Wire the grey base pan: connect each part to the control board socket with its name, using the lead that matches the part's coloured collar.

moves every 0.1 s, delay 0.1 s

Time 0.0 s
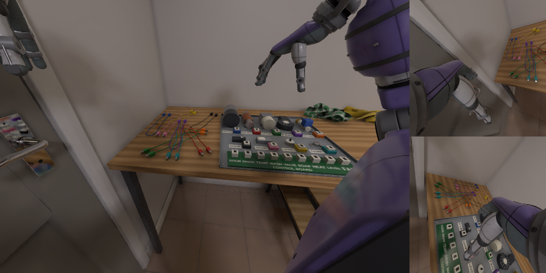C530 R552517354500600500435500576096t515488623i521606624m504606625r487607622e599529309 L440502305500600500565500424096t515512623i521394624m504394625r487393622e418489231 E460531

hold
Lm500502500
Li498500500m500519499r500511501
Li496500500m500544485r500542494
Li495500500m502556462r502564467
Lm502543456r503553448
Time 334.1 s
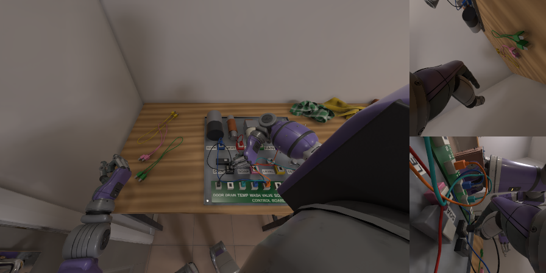C549 R530629323426567493490479403000t512542622i516557626m506544569r490541561e593582288 L420603312435496576424505436013t515473624i515434625m506457574r490460566e438602186 E472550

hold
R497499498t504501500e504496499
R497492496t504497500i501495498m500500501r500500501
R497492497t503491501i500504500m500500502r500499503
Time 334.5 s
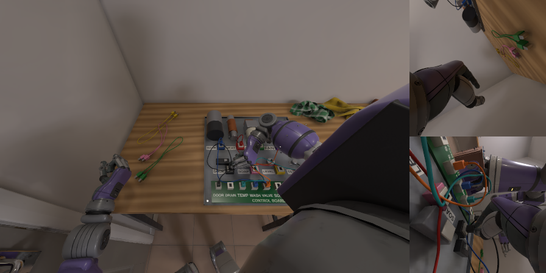C549 R530628322427568493490479403000t513540623i516555625m506544569r490541561e593582287 L420603312435496576424505436013t515473624i515434625m506457574r490460566e438602186 E472550

R499494499t501489501i499512501r500499505
R502493499t499489501i498513501m500500502
R506490500i499508500m500500502
R512482501t500497500m500500502
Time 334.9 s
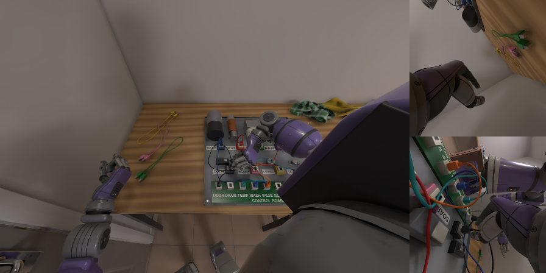C549 R530625322427568493490479403011t515528624i515565625m506544571r490540566e595580287 L420603312435496576424505436013t515473624i515434625m506457574r490460566e438602186 E472550

R515473502m500500502
R506464502m500500502
R491459501498502499500
R476463501493509492500
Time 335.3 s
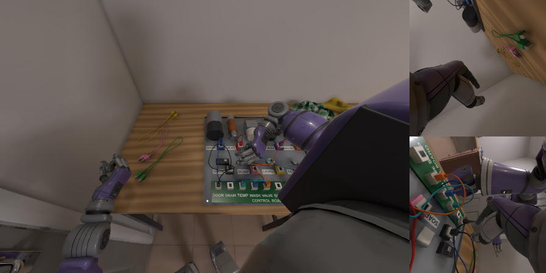C549 R533613322427568494489480403013t515527624i515567625m506544574r490540566e600575287 L420603312435496576424505436013t515473624i515434625m506457574r490460566e437602186 E472550

R465470502488516485500e499491513
R460480503485519483500e494495516
R460488504485520483500
R458494504484522483500
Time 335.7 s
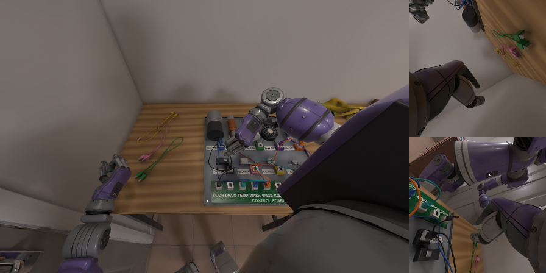C549 R520602323442581495463468413013t515527624i515567625m506544574r490540566e599571292 L420603312435496576424505436013t515473624i515434625m506457574r490460566e438602186 E472550

R458498504484522485500
R458502504483522486500
R458504504483523486500
R457507504483524487500
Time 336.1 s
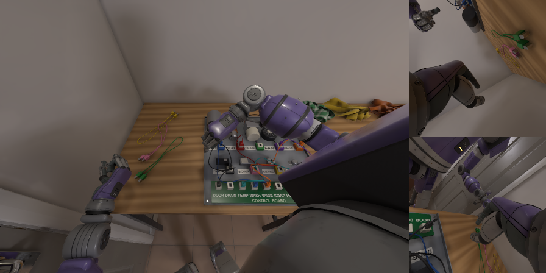C549 R503602325459591490432463437013t515527624i515567625m506544574r490540566e592574298 L420603312435496576424505436013t515473624i515434625m506457574r490460566e438602186 E472550

R457508504483523488500
R458510505482523489500
R457512505482524489500
R458514505482524490500
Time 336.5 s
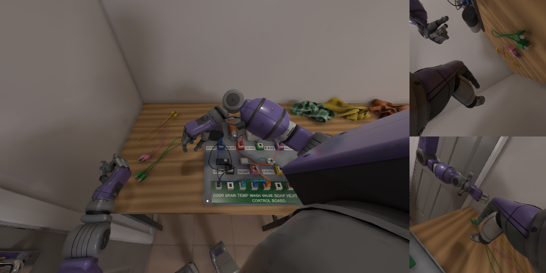C549 R486605326471593478410465474013t515527624i515567625m506544574r490540566e581579304 L420603312435496576424505436013t515473624i515434625m506457574r490460566e438602186 E472550

R459515505482524492500
R459517504482524493500
R457519504481525493500
R457521504481525493500
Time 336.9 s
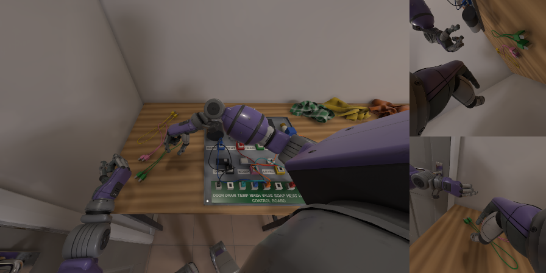C549 R469611327472588462404475514013t515527624i515567625m506544574r490540566e570584306 L420603312435496576424505436013t515473624i515434625m506457574r490460566e438602186 E472550

R458522504482525494500
R459525502482525496500
R459527501483524497500
R462529500486519498500
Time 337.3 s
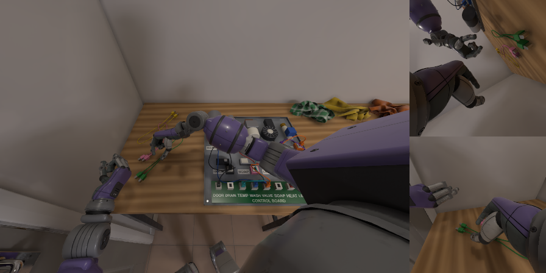C549 R451620328463578451414491551013t515527624i515567625m506544574r490540566e557590304 L420603312435496576424505436013t515473624i515434625m506457574r490460566e438602186 E472550

R467528499490513498500
R477526498495507499500
R486521498
R494512498
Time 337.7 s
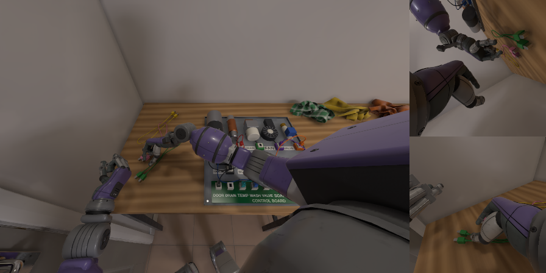C549 R439630327456573447424500565013t515527624i515567625m506544574r490540566e544594300 L420603312435496576424505436013t515473624i515434625m506457574r490460566e438602186 E472550

hold
R500501500
R500501500
R500501498500499500500
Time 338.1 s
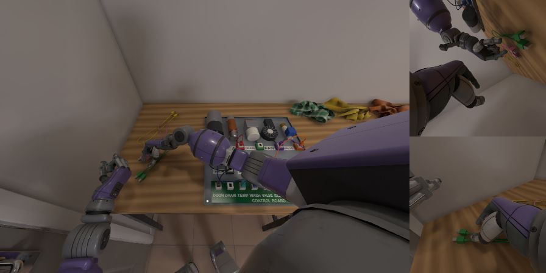C549 R438632327456573448424500565013t515527624i515567625m506544574r490540566e543595299 L420603312435496576424505436013t515473624i515434625m506457574r490460566e438602186 E472550

R502505488500492500500
R505511478500485500500
R505515480500485500500
R503515488500490500500
